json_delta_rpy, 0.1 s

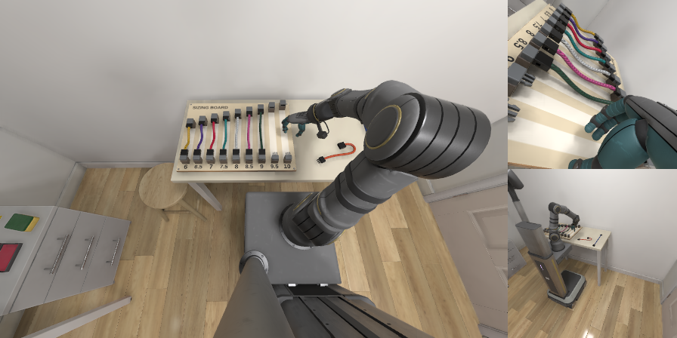R 404 8 867, 0 1 -100, 46 89 1, 36, tips 12 15 105, 18 63 106, 3 64 105. Base. Head 0 66. Camera -1 158 1415, 41 0 -91, 0 -100 0

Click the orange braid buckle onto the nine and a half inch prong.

{"arm": {"position": {"x": 3.4, "y": -21.2, "z": -2.1}, "rotation": {"roll": 0.2, "pitch": 0.1, "yaw": -4.0}, "grip": 0.45}}
